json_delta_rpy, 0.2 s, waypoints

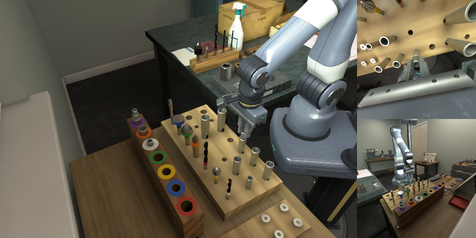R 298 140 927, 1 0 -100, 59 -81 0, 17. Base. Camera 387 722 1506, 15 -73 -67, -99 -15 -6

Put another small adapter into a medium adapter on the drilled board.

{"arm": {"position": {"x": -0.6, "y": 0.0, "z": -14.3}, "rotation": {"roll": 0.1, "pitch": -0.2, "yaw": 0.0}, "grip": 0.08}, "base": {"forward": 0.1, "left": 0.2, "turn_left": 0.0}}
